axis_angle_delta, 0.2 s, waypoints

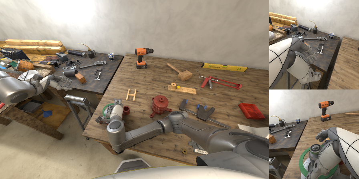R 471 111 123, 46 54 -70, 82 -57 10, 104, tips 9 -12 132, 25 124 128, 6 125 128, -12 116 130. L 580 322 266, 27 -58 -77, -91 -42 0, 34, tips 14 -26 134, 26 -76 135, 7 -76 136, -11 -43 71. Base. Camera 132 -8 690, 65 -9 -76, -14 -99 0

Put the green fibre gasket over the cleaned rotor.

right position: 0.0 0.0 -1.9; rotation: -0.33 -0.94 0.11 0.3; thumb: 0.0 0.2 0.0; index: 0.0 0.0 0.0; middle: 0.0 0.0 0.0; ring: 0.0 -0.2 0.1
left position: 0.0 0.0 0.0; gripper: 3.4; thumb: 0.0 0.0 0.0; index: 0.0 0.0 0.0; middle: 0.0 0.0 0.0; ring: 0.0 0.0 -0.1
